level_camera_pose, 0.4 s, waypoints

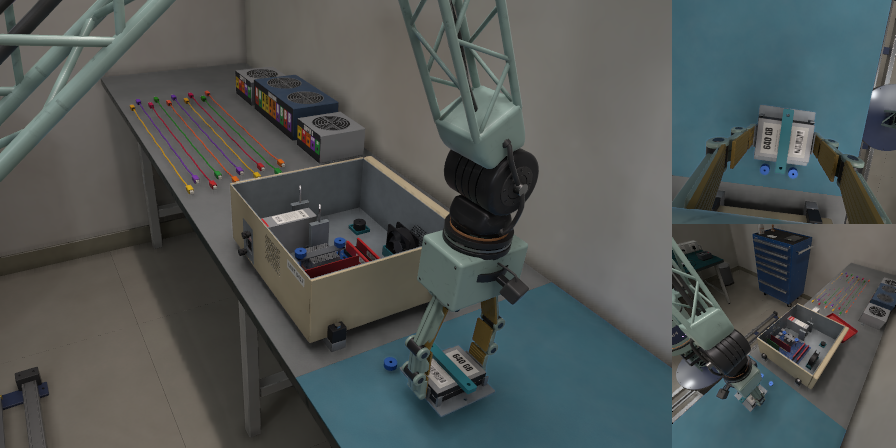R 204 642 637, 0 100 0, -87 0 -49, 104. Base. Camera 1512, 2 52 85, 100 -5 0
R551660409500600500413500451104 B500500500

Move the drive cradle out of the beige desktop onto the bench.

R551671409500600500413500451098
